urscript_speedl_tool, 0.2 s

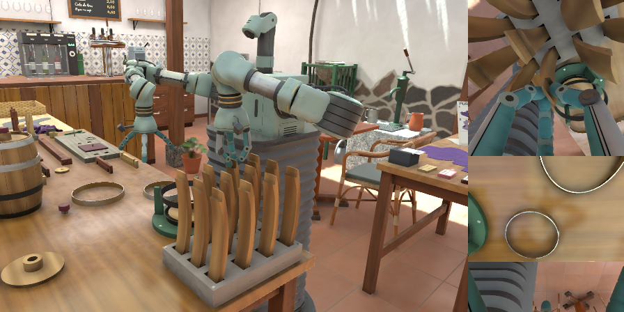R -315 396 1252, 0 100 0, -18 0 98, 142, tips 0 -108 127, 96 55 129, -95 55 129. L 8 291 896, 8 99 8, -75 11 -65, 4, tips 0 14 147, 5 -5 145, -5 -5 145. Base. Camera 545, 1 30 95, 100 -3 0

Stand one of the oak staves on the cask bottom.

speedl(in_tool([0.000, 0.000, 0.000, 0.00, 0.00, 0.00]), a=5) # right
rq_move(0) # right
set_thumb([0.000, 0.000, 0.000]) # right
set_index([0.000, 0.000, 0.000]) # right
set_middle([0.000, 0.000, 0.000]) # right
speedl(in_tool([0.002, -0.005, -0.029, 0.00, 0.00, 0.00]), a=5) # left
rq_move(231) # left
set_thumb([0.000, 0.000, 0.000]) # left
set_index([0.000, 0.000, 0.000]) # left
set_middle([0.000, 0.000, 0.000]) # left
set_base([0.000, 0.000, 0.00])
